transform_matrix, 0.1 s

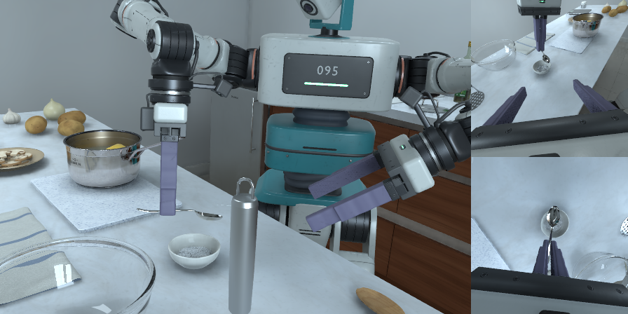R 582 -256 990, 19 2 -98, 94 29 18, 7. L 567 -19 1012, -3 -84 -55, -100 3 0, 114. Camera 1238 -60 1294, -94 -13 -30, -15 99 4
right matrix: -0.287 0.940 0.185 0.582 0.957 0.288 0.021 -0.256 -0.033 0.183 -0.982 0.990; gripper: 0.007
left matrix: -0.016 -0.999 -0.030 0.567 -0.548 0.034 -0.836 -0.019 0.837 0.003 -0.548 1.012; gripper: 0.114

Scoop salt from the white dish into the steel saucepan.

right matrix: -0.034 0.966 0.254 0.579 0.996 0.055 -0.076 -0.274 -0.088 0.251 -0.964 0.987; gripper: 0.000
left matrix: -0.011 -1.000 -0.008 0.582 -0.488 0.012 -0.873 -0.059 0.873 -0.005 -0.488 0.996
